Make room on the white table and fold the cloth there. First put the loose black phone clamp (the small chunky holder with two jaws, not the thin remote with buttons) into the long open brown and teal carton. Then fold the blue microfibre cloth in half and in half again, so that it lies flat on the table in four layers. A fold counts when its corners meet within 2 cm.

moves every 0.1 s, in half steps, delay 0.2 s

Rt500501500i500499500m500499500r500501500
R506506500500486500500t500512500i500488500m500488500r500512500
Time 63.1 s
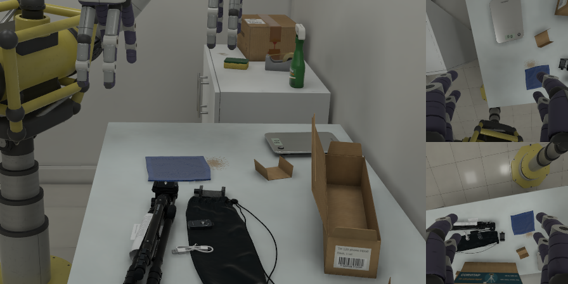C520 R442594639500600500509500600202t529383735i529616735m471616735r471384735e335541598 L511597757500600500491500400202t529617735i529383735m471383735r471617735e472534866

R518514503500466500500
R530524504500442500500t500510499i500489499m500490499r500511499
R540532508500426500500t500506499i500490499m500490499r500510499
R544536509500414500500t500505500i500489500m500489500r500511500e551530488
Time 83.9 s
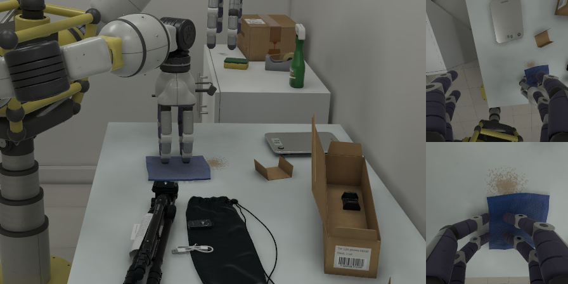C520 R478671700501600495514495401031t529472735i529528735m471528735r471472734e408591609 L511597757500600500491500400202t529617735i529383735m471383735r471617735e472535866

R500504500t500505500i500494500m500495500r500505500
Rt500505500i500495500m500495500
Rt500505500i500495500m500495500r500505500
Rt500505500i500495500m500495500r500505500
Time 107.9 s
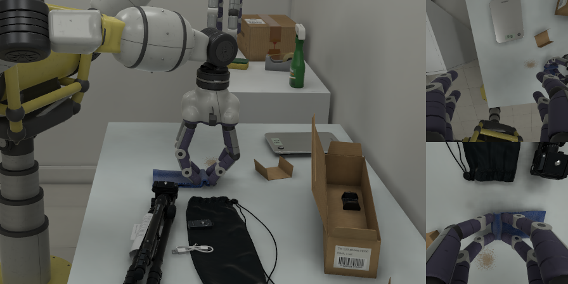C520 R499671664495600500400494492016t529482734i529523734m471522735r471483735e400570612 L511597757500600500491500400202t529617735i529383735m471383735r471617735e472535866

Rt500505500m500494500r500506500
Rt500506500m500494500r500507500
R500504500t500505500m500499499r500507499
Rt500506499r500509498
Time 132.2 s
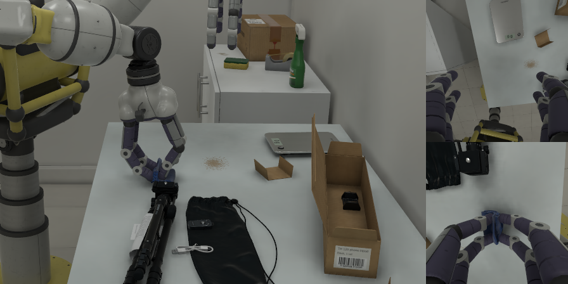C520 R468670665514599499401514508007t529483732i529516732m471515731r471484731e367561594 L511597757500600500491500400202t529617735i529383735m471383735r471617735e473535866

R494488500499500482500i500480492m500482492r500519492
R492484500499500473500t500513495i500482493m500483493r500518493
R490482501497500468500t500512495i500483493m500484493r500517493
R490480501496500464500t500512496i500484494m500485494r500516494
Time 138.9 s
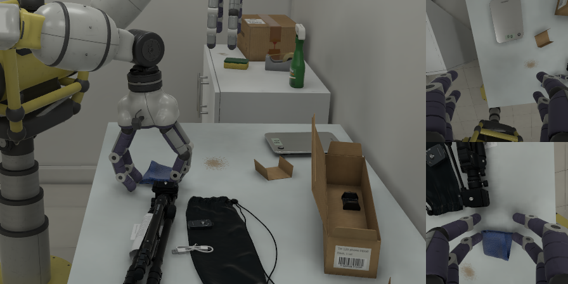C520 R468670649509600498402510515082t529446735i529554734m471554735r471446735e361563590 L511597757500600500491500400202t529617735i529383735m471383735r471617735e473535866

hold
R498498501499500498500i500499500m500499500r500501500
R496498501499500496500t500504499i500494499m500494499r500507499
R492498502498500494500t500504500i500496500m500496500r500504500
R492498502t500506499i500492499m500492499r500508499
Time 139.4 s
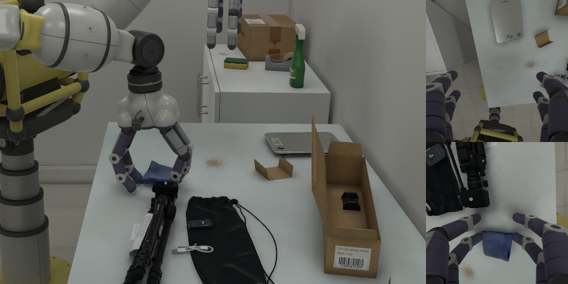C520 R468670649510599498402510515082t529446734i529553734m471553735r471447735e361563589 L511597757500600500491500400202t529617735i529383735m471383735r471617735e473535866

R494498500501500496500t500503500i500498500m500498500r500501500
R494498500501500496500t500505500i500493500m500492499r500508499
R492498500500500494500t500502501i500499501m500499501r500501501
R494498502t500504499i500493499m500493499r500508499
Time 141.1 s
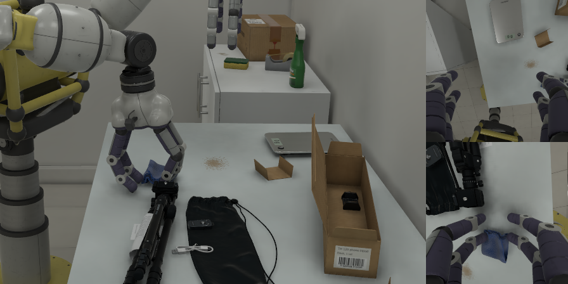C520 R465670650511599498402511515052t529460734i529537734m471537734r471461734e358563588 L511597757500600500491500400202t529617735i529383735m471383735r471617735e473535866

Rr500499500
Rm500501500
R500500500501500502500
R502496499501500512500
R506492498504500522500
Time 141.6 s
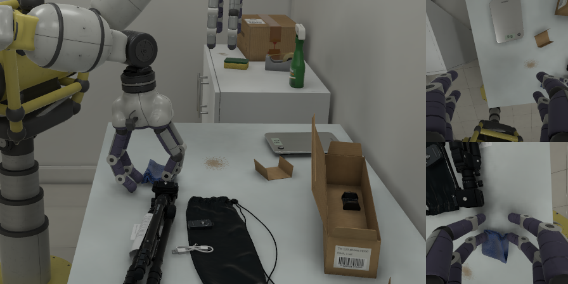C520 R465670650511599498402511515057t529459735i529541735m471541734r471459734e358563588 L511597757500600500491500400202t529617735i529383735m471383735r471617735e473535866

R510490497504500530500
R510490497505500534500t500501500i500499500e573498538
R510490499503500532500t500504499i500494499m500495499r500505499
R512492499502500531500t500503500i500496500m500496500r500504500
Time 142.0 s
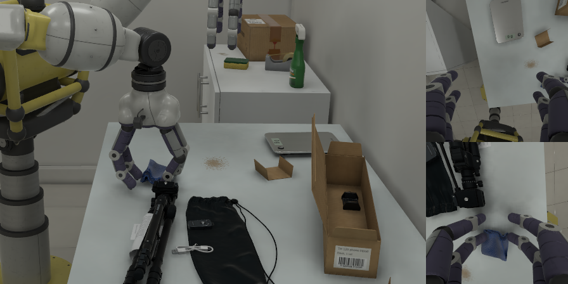C520 R465669650495600501401495515057t529459735i529541735m471541734r471459734e369564593 L511597757500600500491500400202t529617735i529383735m471383735r471617735e472535866

R512496499503500524500t500505499i500493498m500493499r500507499
R512498499501500520500t500503500i500497500m500497500r500503500
R508500500499500513500t500504499i500494499m500495499r500505499
R508500500500500506500t500508498i500487497m500488497r500512497
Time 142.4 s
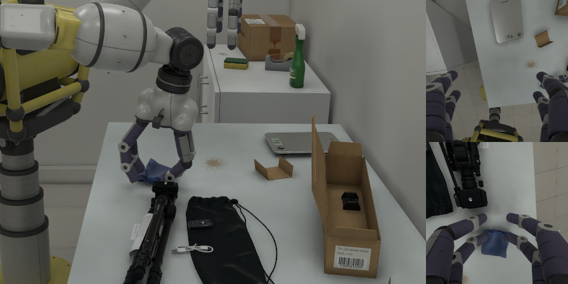C520 R466667650475597505404475514046t529464734i529535734m471535734r471464734e382566599 L511597757500600500491500400202t529617735i529383735m471383735r471617735e473535866

R506502498499500504500t500501500i500498500m500498500r500503500
R508502498t500507499i500491498m500490498r500510498
Rt500498502i500502502m500502502r500498502
R506502498t500505499i500492498m500492498r500508498
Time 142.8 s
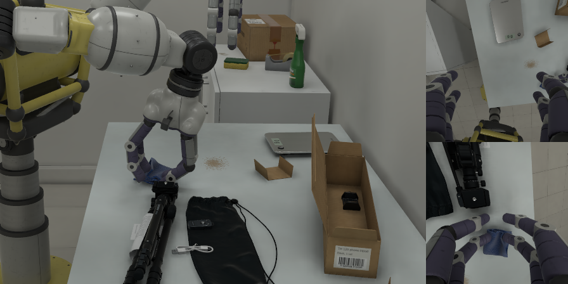C520 R468667649470595505406470514033t529469733i529528733m471529732r471471733e386567602 L511597757500600500491500400202t529617735i529383735m471383735r471617735e473535866

R506502498t500501501i500503502m500502502r500498502
R506502498499500498500t500504499i500495499m500495499r500506499
Rt500500501i500504502m500504502r500497502
Rt500503499i500494499m500495499r500506499
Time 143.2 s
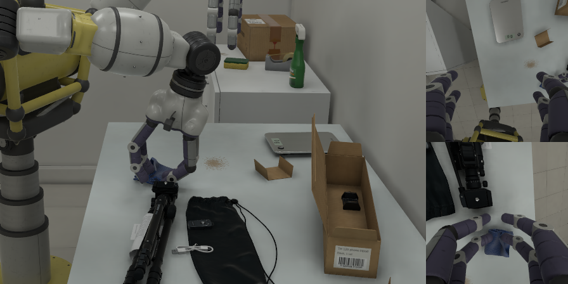C520 R469667649470595505406470515026t529473733i529525733m471525733r471475733e386567602 L511597757500600500491500400202t529617735i529383735m471383735r471617735e473535866

Rt500499502i500504502m500504502r500496502
Rt500499501
Rt500498501
Rr500498500
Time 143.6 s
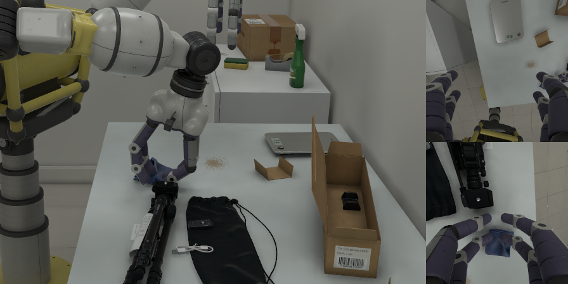C520 R469667649471595504406470515025t529474734i529524734m471525734r471475734e386567602 L511597757500600500491500400202t529617735i529383735m471383735r471617735e473535866

Ri500501500
R500500500499500498500
R497498503499500488500
R493498506497500474500
R492496508495500466500
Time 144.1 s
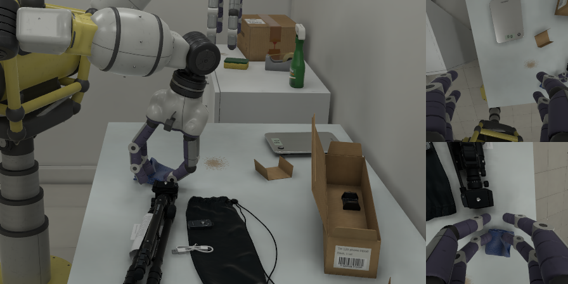C520 R469667649471596504406471515030t529472735i529527735m471528735r471472735e386567602 L511597757500600500491500400202t529617735i529383735m471383735r471617735e473535866

R492498508494500464500t500503500i500497500m500497500r500503500e425476469
R494500508496500472500t500504499i500494498m500494498r500505498e437482476
R493500506499500480500t500503500i500496500m500496500r500503500
R497500503t500503499i500496499m500496499r500504499
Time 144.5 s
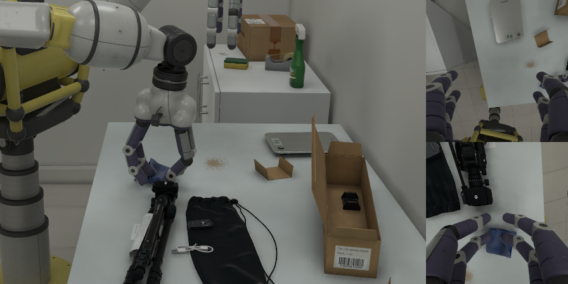C520 R469667651494600500401494515027t529474734i529526735m471526735r471474734e371562595 L511597757500600500491500400202t529617735i529383735m471383735r471617735e473535866

R496500501t500509497i500488496m500488496r500513496
R496500499t500504501i500496501m500496501r500503501
R494500500502500499500i500499502m500499502r500501502
Rt500501502i500500502m500500502r500500502
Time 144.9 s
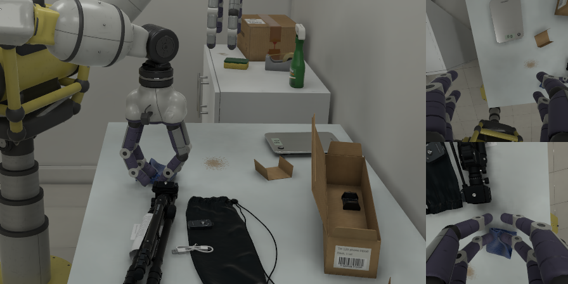C520 R468667651500600499401500515010t529481732i529517732m471517732r471482732e368561594 L511597757500600500491500400202t529617735i529383735m471383735r471617735e473535866

Rt500505500i500496500m500496500r500504500
Rt500506500i500495500m500495500r500505500
Rt500505500i500496500m500495500r500505500
Rt500505500i500495500m500495500r500505500
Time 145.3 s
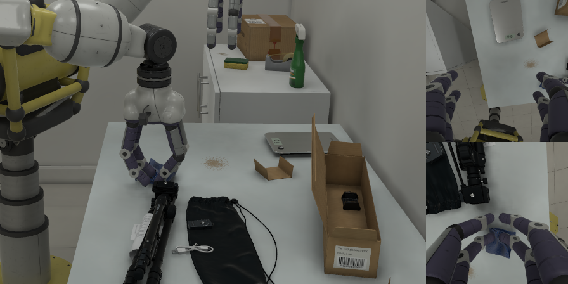C520 R468667651501600500401501515006t529484735i529516734m471517735r471483734e367562593 L511597757500600500491500400202t529617735i529383735m471383735r471617735e473535866

Rt500505500i500495500m500494500r500506500
Rt500505500i500495500m500493499r500507499
R496500501497500490500t500506500i500494500m500491499r500508499
R490498503496500478500t500503499i500496499m500494498r500505498
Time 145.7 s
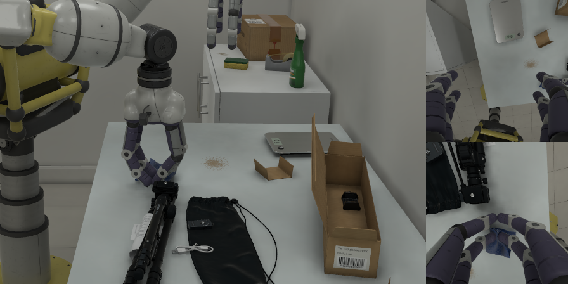C520 R468667651500600500401500515000t529489735i529512735m471515736r471485736e367562593 L511597757500600500491500400202t529617735i529383735m471383735r471617735e473535866

R485496504495500468500t500512494i500484493m500481492r500518492
R483496505496500464500t500521490i500471486m500469485r500532485
R483496505496500462500t500528486i500462479m500460478r500541478e417498471
R483494505496500462500i500462479e420502472
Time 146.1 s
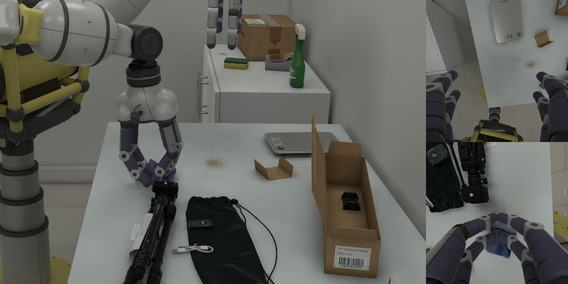C520 R467667652516599497403517515000t529491735i529511736m471513736r471485736e355561589 L511597757500600500491500400202t529617735i529383735m471383735r471617735e473535866

R483494507495500466500e432522465
R485498506496500470500e449546460
R490500503498500478500e466544468
R494500502498498486500e476524482
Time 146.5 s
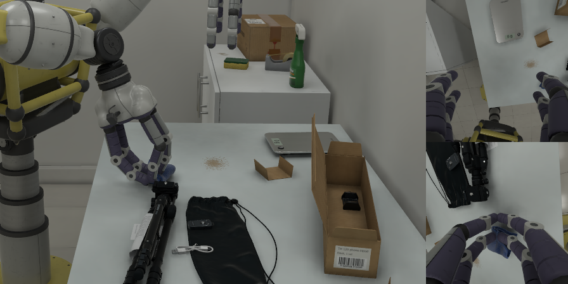C520 R464665653541591493410542514000t529492735i529511736m471512736r471485736e341565582 L511597757500600500491500400202t529617735i529383735m471383735r471617735e473535866

hold
R500502500
hold
hold
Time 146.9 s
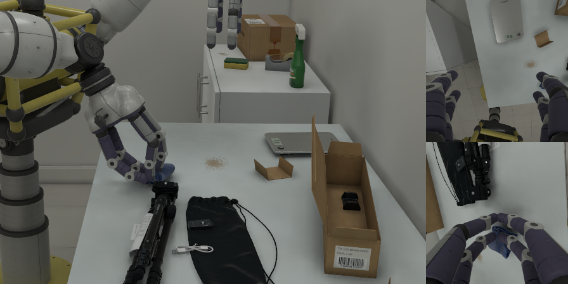C520 R464665653550586492415551513000t529492735i529511736m471512736r471485736e338568580 L511597757500600500491500400202t529617735i529383735m471383735r471617735e473535866

hold
hold
hold
hold
hold
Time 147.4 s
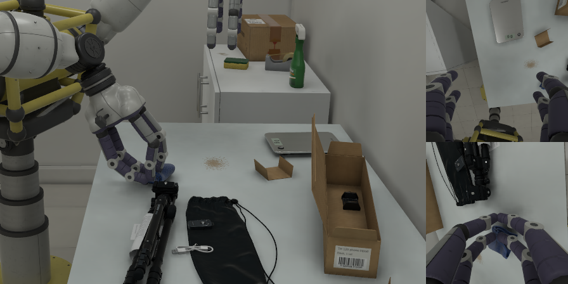C520 R464665653549587492414550513000t529492735i529511736m471512736r471485736e338568580 L511597757500600500491500400202t529617735i529383735m471383735r471617735e473535866

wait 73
R502500499
Rt500521489i500467483m500466483r500536482
R501500502t500504495i500488492m500487492r500515491
R493498504t500497499i500499498m500498498r500505497
R486496508t500485499i500514499m500513499r500490498
R478496510t500493501i500507501m500506500r500497499
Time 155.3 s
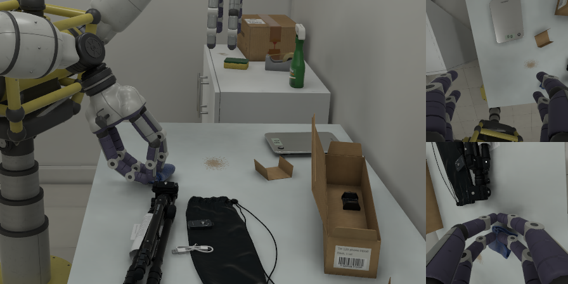C520 R463665653549587492414550513000t529489734i529511734m471513735r471485735e339568580 L511597757500600500491500400202t529617735i529383735m471383735r471617735e473535866

R474498511t500488501i500513501m500514500r500488499
R472498512t500494500i500507500m500506500r500494500
R472494512501500502500t500493500i500508500m500506500r500493500
R476490511502500506500t500496500i500505500m500503500e488488503
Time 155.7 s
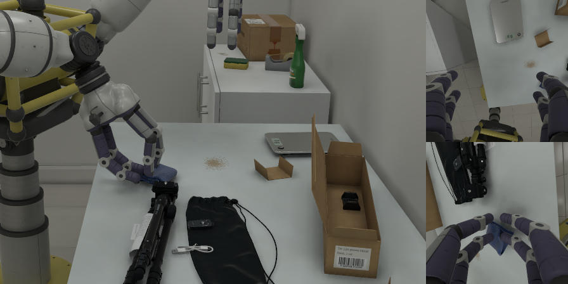C520 R459665655550586492414550513019t529477735i529522735m471524735r471477734e337568580 L511597757500600500491500400202t529617735i529383735m471383735r471617735e473535866

R486484508503502510500t500497500
R496478507504506513500t500497500i500503500m500503500r500497500
R501470510507508517500i500502500m500502500
R503464512508510523500t500498500i500502500m500502500
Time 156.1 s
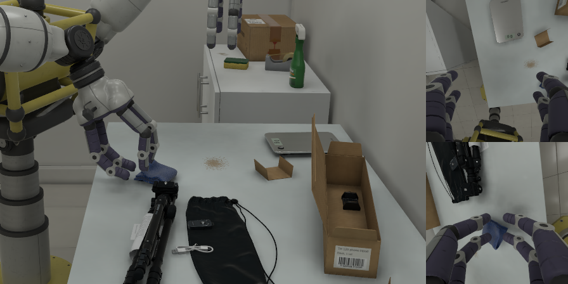C520 R455662657545589493412546515032t529471735i529529735m471529735r471472734e335565581 L511597757500600500491500400202t529617735i529383735m471383735r471617735e473535866

R511470516509512525500r500499500
R520480521507516527500t500498500i500501500m500501500r500498500e568458541
R526492528508518529500t500499500i500501500m500501500e580460548
R529496529507518527500t500499500i500501500m500501500
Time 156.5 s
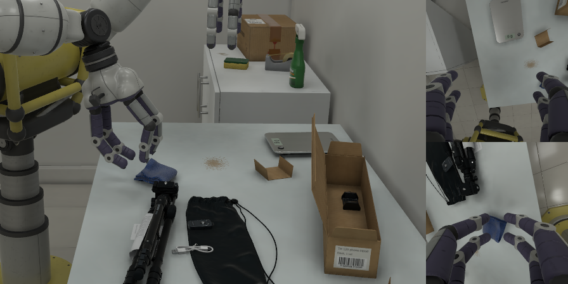C520 R456656660529595495408530526036t529469735i529531735m471531735r471469734e344559587 L511597757500600500491500400202t529617735i529383735m471383735r471617735e473535866

R529500529507518525500t500499500i500501500m500501500
R530500527507518525500
R526500526506516521500
R520502521504512515500i500501500m500501500r500499500
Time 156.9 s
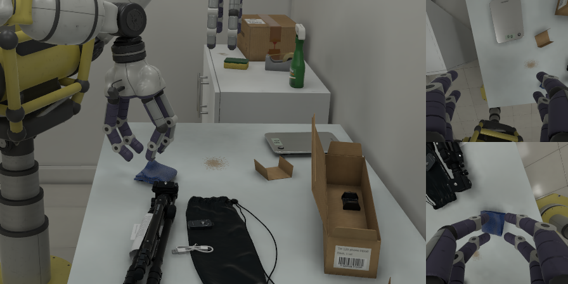C520 R460656666512599498408512537038t529468735i529532735m471532735r471468734e357555594 L511597757500600500491500400202t529617735i529383735m471383735r471617735e473535866

R513502515503508510500
R508500506502504506500
hold
hold
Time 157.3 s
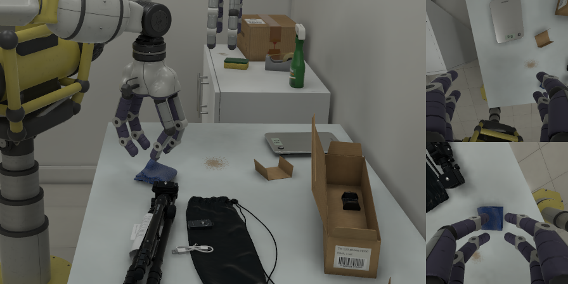C520 R463656670500600500411500545039t529468735i529533735m471532735r471467734e369554600 L511597757500600500491500400202t529617735i529383735m471383735r471617735e473535866

hold
hold
R495502491i500499500m500499500r500501500
R492504479t500501500r500500501
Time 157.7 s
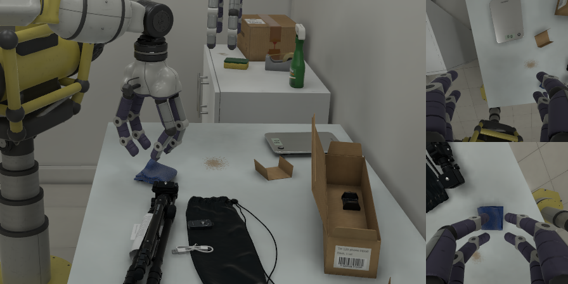C520 R463656670500600500411500545040t529468735i529533735m471533735r471467734e370554600 L511597757500600500491500400202t529617735i529383735m471383735r471617735e473535866

R487506466t500504499i500494498m500495498r500504499
R485508461t500504500i500496500m500496500r500504500e471508477
R482510457t500505499i500493498m500493498r500508498e469508478
R482512459t500502501i500499501m500498501r500502501
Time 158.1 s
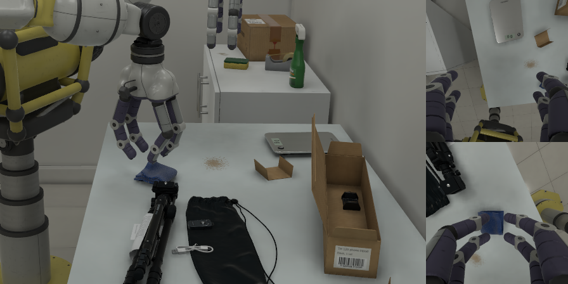C520 R461657664500600500411500545032t529471734i529529734m471529734r471470734e365556597 L511597757500600500491500400202t529617735i529383735m471383735r471617735e473535866

R485518469t500503499i500496499m500496499r500504499
R490522478t500500501i500501501m500501501r500499501
R494520487t500499500
R495518491t500499501
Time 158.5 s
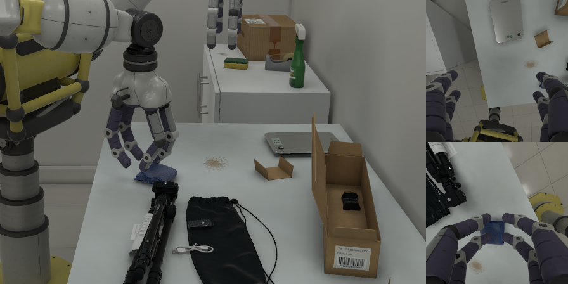C520 R458660657500600501411500545026t529474734i529525734m471525734r471474734e361559592 L511597757500600500491500400202t529617735i529383735m471383735r471617735e473535866

R496512495
R499508496
hold
hold
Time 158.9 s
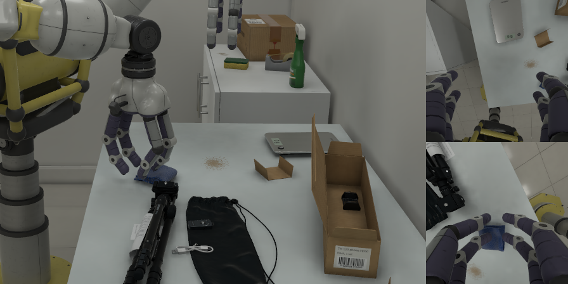C520 R457663656500600500411500545028t529473735i529527734m471527734r471473735e360560591 L511597757500600500491500400202t529617735i529383735m471383735r471617735e473535866

hold
R511502495501500502500t500501500r500501500
R522502488501500504500t500505498i500494498m500494498r500506498
R528506482504500505500t500505500i500495500m500496500r500505500
R526506482504500505500t500504500m500496500r500504500
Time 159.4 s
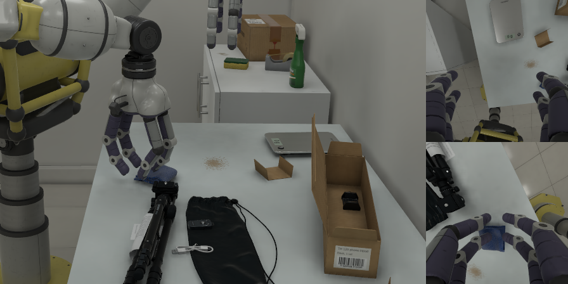C520 R459663655499600500411499545027t529474735i529527734m471527734r471473735e362561592 L511597757500600500491500400202t529617735i529383735m471383735r471617735e473535866

R519512486504500505500t500502499i500498499m500498499r500503499
R509516495502500506500t500510496i500485495m500485495r500515495
R500516500t500503499i500496499m500497499r500504499
R496514501t500506499i500492498m500493498r500508498
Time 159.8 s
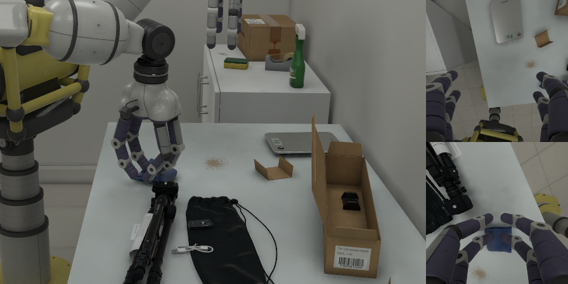C520 R463665652494600504411493545016t529479734i529521733m471521733r471480733e367564592 L511597757500600500491500400202t529617735i529383735m471383735r471617735e473535866

R496510501500500500500t500494502i500508503m500507503r500492503e501496502
R496508501501500502500t500495502m500506503
R499504502
Rr500495502
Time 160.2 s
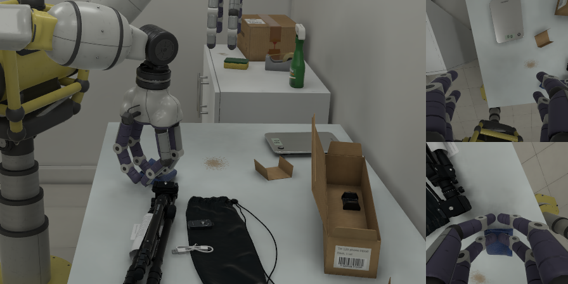C520 R462668652493600504411492545009t529482733i529516733m471517733r471484733e367564592 L511597757500600500491500400202t529617735i529383735m471383735r471617735e473535866

Rm500502501
Rr500496502
R500500500499500498500t500498500i500502500m500504501r500494501
R500500500494500487500m500505500r500494501
R498498501487500475500t500497500i500503500m500507500r500492501
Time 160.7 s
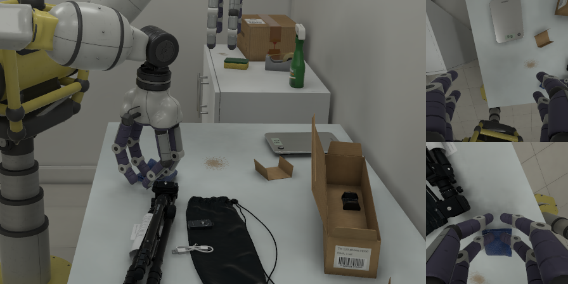C520 R462668653493600504411492545017t529479734i529521734m471520734r471480734e367564592 L511597757500600500491500400202t529617735i529383735m471383735r471617735e473535866

R494496502483500467500r500493501
R495494504483500467500t500496500i500504500m500508501r500491501
R496496501489500476500r500494500
R500496500494500485500t500495500i500505500m500507501r500498499
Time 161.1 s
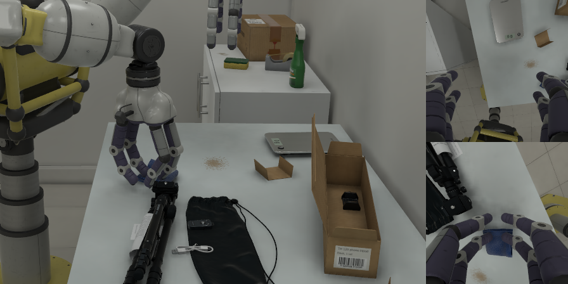C520 R463668652510599495411511545023t529476734i529524734m471526734r471472735e359560591 L511597757500600500491500400202t529617735i529383735m471383735r471617735e473535866

R505498496500500500500r500501499e499496502
R509502495505500511500t500496500i500505500m500506500r500500499e518502505
R511504495510500520500r500499500e533512505
R510506493513500523500t500497500i500503500m500505500r500498500e541518505
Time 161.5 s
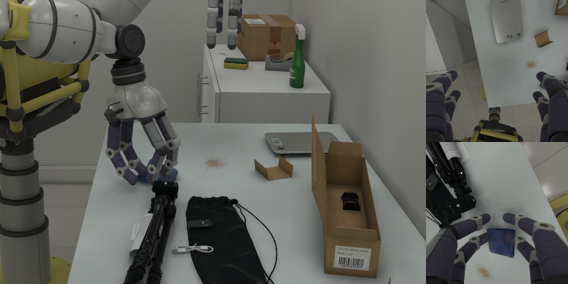C520 R463667652517598491412519544033t529470734i529529734m471533735r471469734e357558591 L511597757500600500491500400202t529617735i529383735m471383735r471617735e473535866

R511508495513500525500
R510508497510500522500m500502500
R506508498509500518500m500500501
R503506497506500515500m500498500
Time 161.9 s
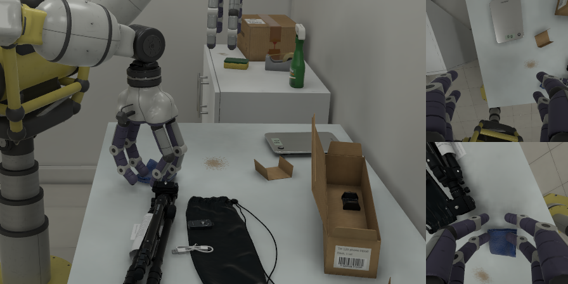C520 R465668651501600500411501545040t529467734i529532734m471537735r471468734e366563592 L511597757500600500491500400202t529617735i529383735m471383735r471617735e473535866

hold
R502502499501500502500m500497500
R500500500
Rm500497500
